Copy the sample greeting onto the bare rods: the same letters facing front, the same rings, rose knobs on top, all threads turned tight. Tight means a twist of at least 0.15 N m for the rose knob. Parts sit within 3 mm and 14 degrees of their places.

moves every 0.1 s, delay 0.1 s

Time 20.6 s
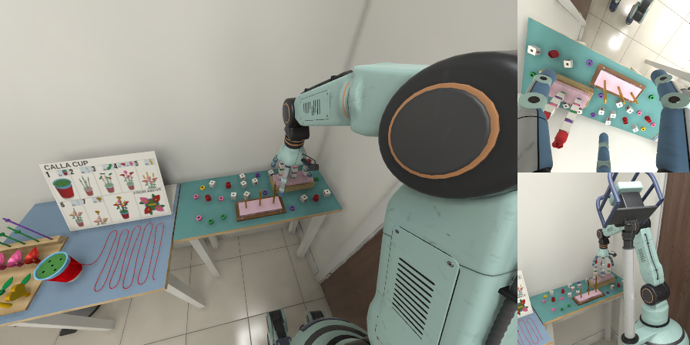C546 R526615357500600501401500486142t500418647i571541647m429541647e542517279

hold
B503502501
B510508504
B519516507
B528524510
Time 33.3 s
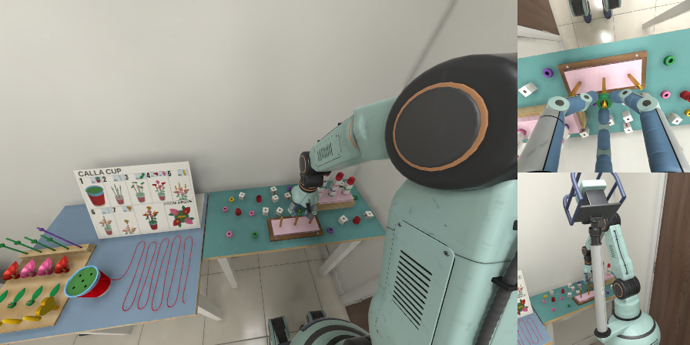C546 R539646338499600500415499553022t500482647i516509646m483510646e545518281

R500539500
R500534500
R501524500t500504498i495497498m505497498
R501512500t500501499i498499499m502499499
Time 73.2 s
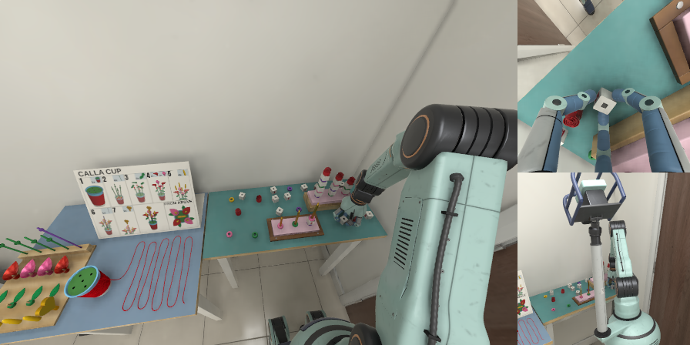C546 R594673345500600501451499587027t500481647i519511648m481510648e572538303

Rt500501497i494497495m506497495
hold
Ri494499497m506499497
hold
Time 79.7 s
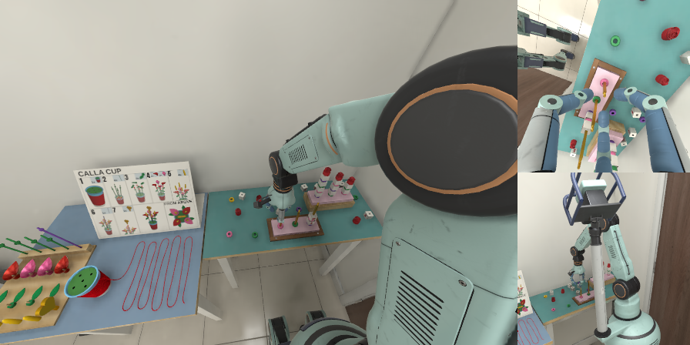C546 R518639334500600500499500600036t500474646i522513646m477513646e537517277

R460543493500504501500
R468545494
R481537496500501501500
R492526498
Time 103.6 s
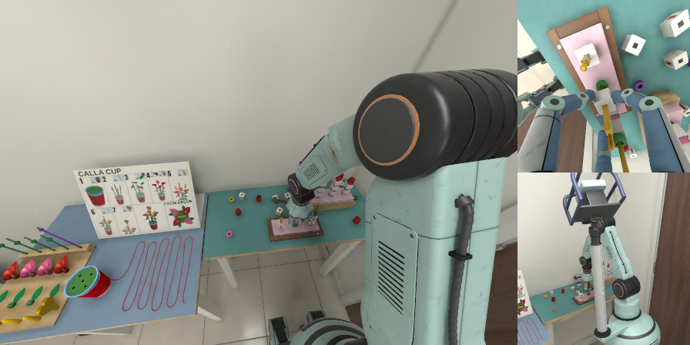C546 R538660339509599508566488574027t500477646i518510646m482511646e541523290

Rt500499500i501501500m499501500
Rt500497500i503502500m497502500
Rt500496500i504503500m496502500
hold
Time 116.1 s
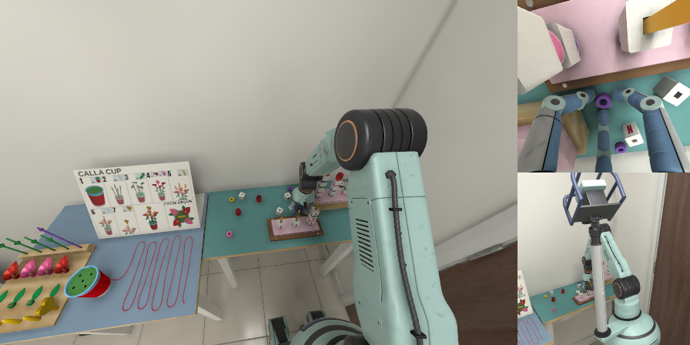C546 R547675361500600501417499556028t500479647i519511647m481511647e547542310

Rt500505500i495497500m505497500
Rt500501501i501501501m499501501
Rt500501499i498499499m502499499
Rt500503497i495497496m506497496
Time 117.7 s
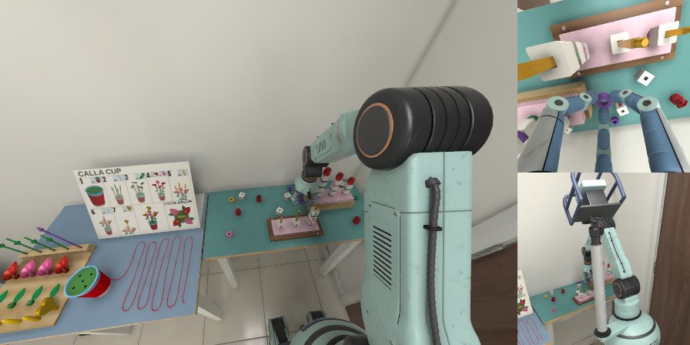C546 R546652357500600502417499556022t500482646i516509646m484509646e547529298

R489455470
R487469466
R487485467
R491499476
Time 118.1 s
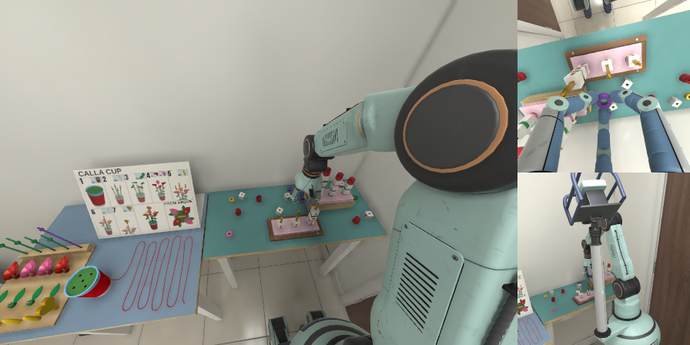C546 R541635344500600502417499555022t500482646i516509646m484509646e546517280

R495507487
R498507495499501500500
hold
hold
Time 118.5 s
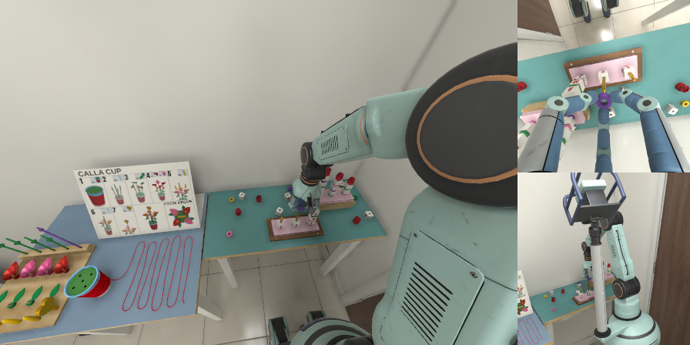C546 R539637339500600501417499556022t500482646i516509646m484509646e546515276

hold
hold
R500504500
R500509500
R500511501
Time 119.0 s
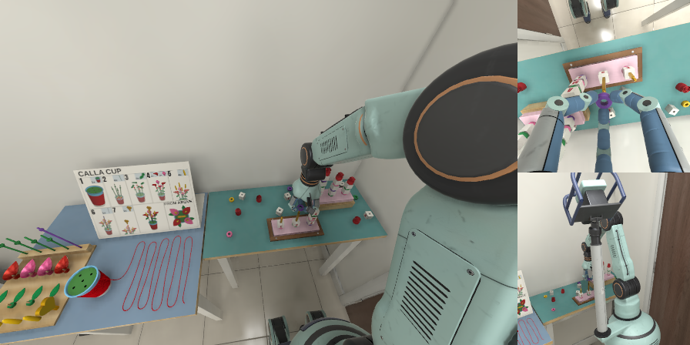C546 R539638339500600501417500556022t500482646i516509646m484509646e545515276

R500513500
R500519500
R500526500
R500532500i493497497m506496497
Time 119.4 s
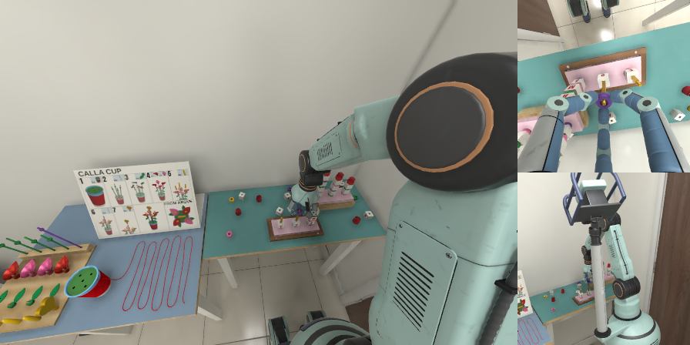C546 R539645339500600501417500556022t500482646i516509646m484509646e545517281

R500535500
R500529500
R500521499t500503499i495497498m504497498
R500510499t500501499i498499499m502499499
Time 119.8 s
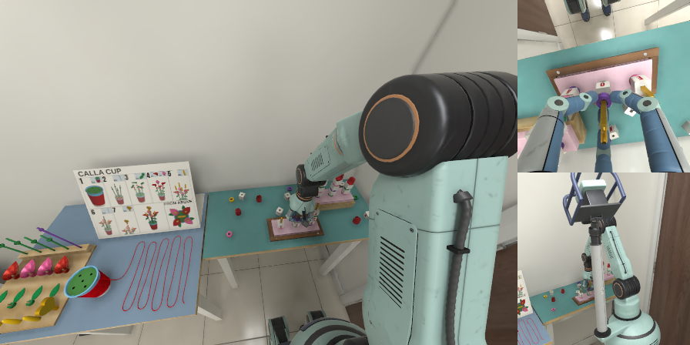C546 R539658339500600500417500556021t500482646i516510646m484509646e544523290

R500503500t500499500i501500500m499501500
Rt500497500i503502500m498502500
Rt500495500i505503500m496503500
Rt500495500i505503500m496503500
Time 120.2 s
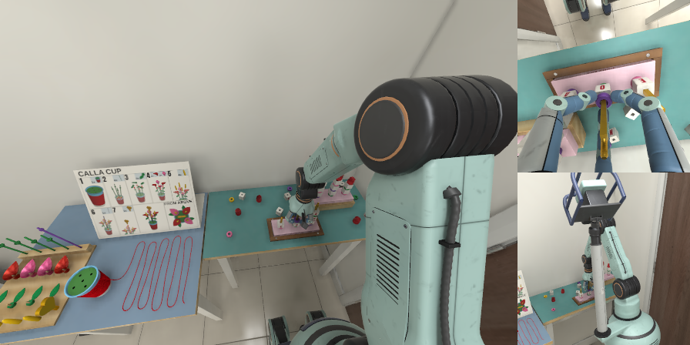C546 R539660339500600501417500556026t500479646i518511646m482510646e543525292

Ri503502500
hold
hold
hold
R500492500
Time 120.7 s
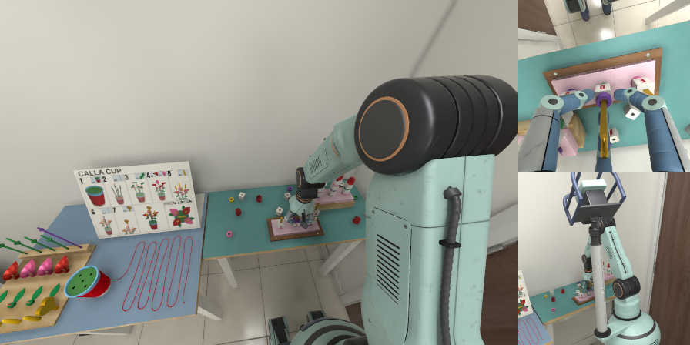C546 R539660339500600501417500556035t500475646i522513646m478513647e544525292

R500481500
R500467500
R500457500
R500459501
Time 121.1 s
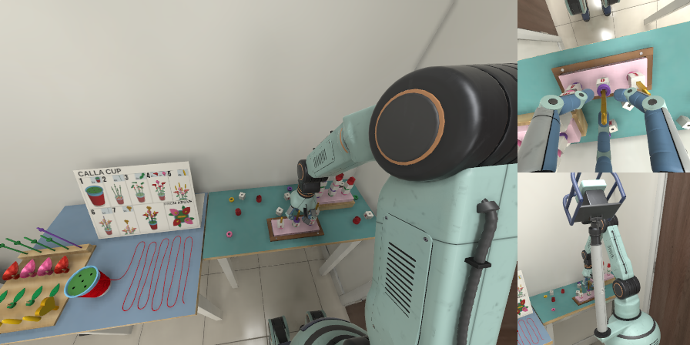C546 R539649339500600501417499556035t500475646i522513646m478513647e544521286

R502468502499503500500t500498500i502500500m499501500
R505473507500513501500
R509476513501523501500t500498500i502501500m498501500
R513476517500531501500
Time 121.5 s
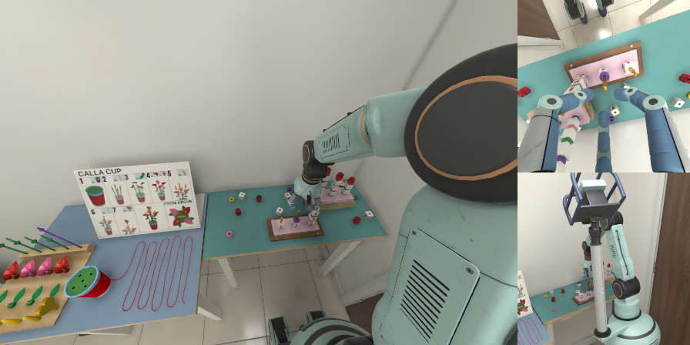C546 R540635341499600501426498567037t500473646i523513646m477513647e546515276

R516474521500536501500
R517473523501539501500
R518474524501539501500
R519474525501539502500
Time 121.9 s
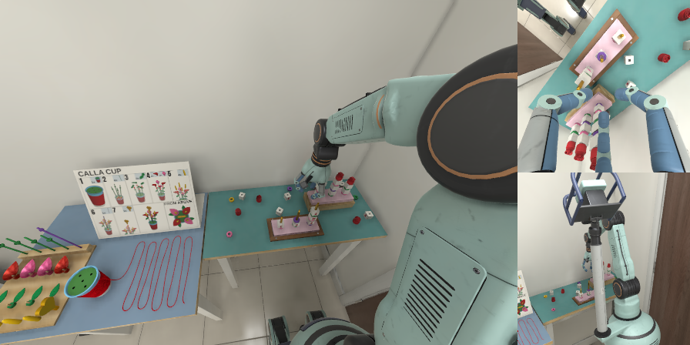C546 R547624350498600503472497596039t500473646i524514647m476514647e548515276

R519476526501538502500
R520478527501538502500
R522479529501538503500
R523482531501535503500
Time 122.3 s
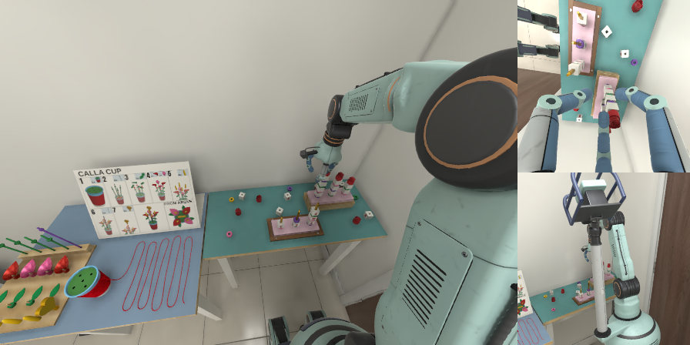C546 R556613362497600505529496596039t500473646i524514647m476514647e551516279

R526486534501532503500
R527494536502525503500
R527504537502517503500
R525519534502508502500
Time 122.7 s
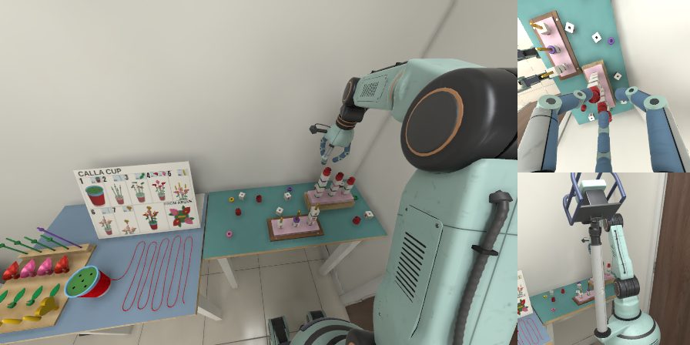C546 R567608377494599509567497574039t500473646i524514647m476514647e555522288

R522533529502503501500
R517547522502500500500
R512555516502499500500
R506555510
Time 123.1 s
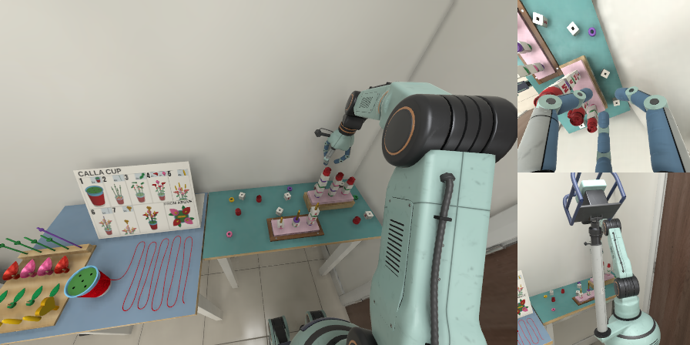C546 R576624389493599511570497571039t500473646i524514647m476514647e561533301

R503549505
R501539501501500500500
R500527500
R500514500
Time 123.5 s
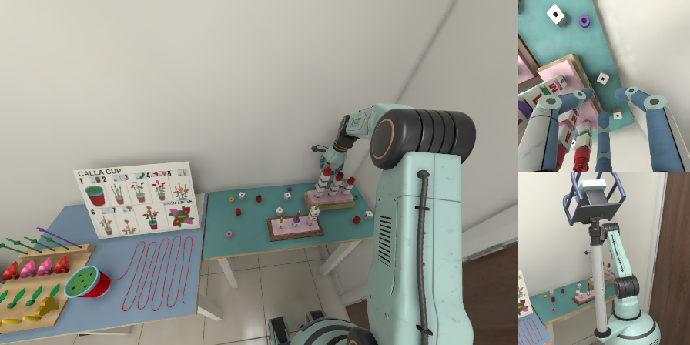C546 R577643391493599512570497571039t500473646i524514647m476514647e563542309

hold
hold
hold
hold
R499506501500499501500
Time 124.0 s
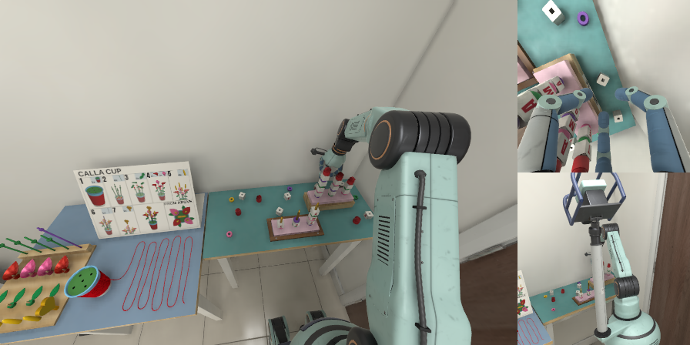C546 R577646391493599512570497571039t500473646i524514647m476514647e563543310

R498516503499498502500
R497531504498497502500
R497543504498496503500
R497538504
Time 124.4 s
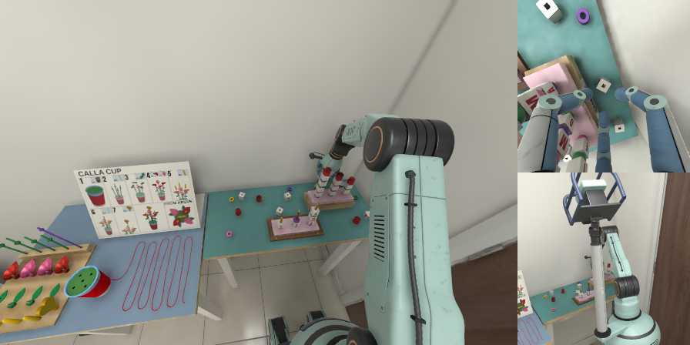C546 R576653392490599510568499573039t500473646i524514647m476514647e564548313

R499526502500499501500
R499513500
hold
R500500500
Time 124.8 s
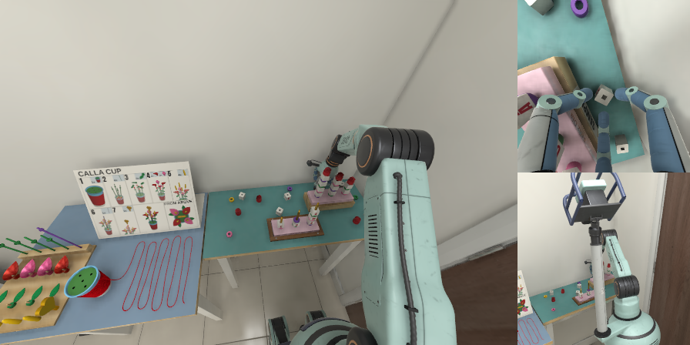C546 R575665393488599509566502575039t500473646i524514647m476514647e565556318

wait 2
R501506500
R501513500500499501500
R500517501
R500517500
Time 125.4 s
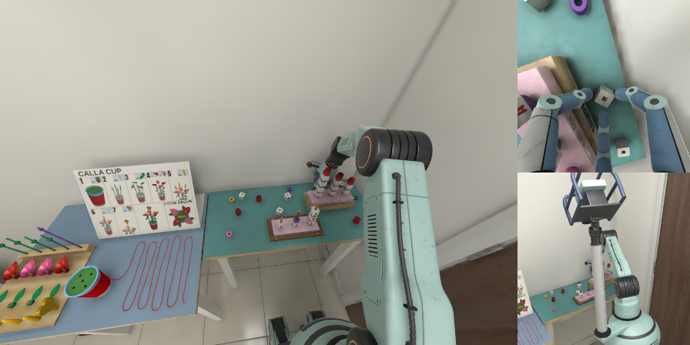C546 R576668393487599509566502575039t500473646i524514647m476514647e566557319

R500510500
R500504500
hold
R500500500t500506500i495497500m505497500
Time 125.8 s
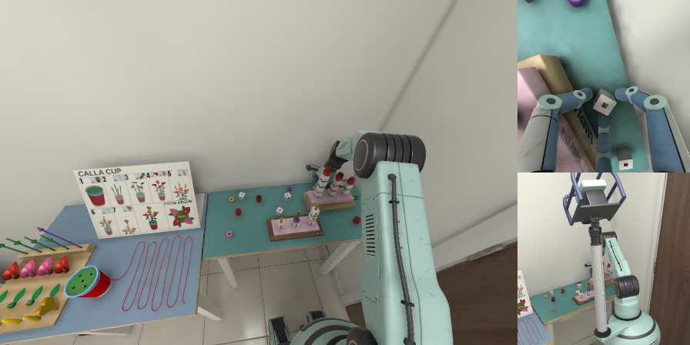C546 R576673393487599509566502575039t500473646i524514647m476514647e566560320

Rt500512500i490494500m510494500
Rt500512500i490494500m510494500
Rt500506500i495497500m506497500
Rt500500498i495498497m505498497
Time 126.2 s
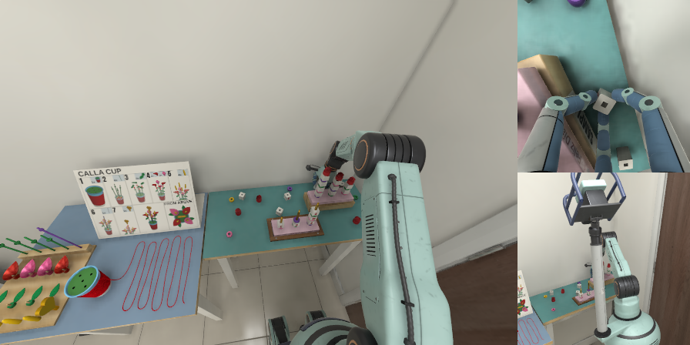C546 R576672393487599509566502575026t500481647i519511648m481511648e566560320

Rt500501497i493497495m507497495
hold
Ri494499497m506498497
Ri495499498
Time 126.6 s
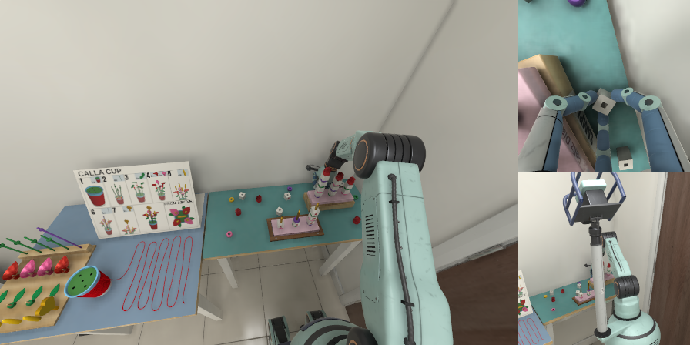C546 R576673393487599509566502575026t500481646i519510646m481510646e566560320

hold
hold
R500491500
R500479499
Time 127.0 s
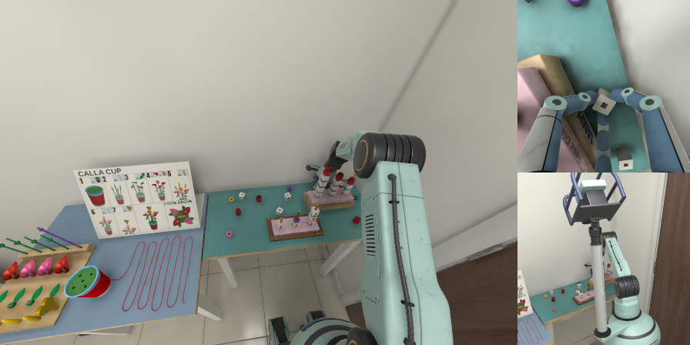C546 R576673393487599509566502575026t500481645i519510646m481510646e566560320

R500463498i494499498
R500449496
R501440496
R501438496
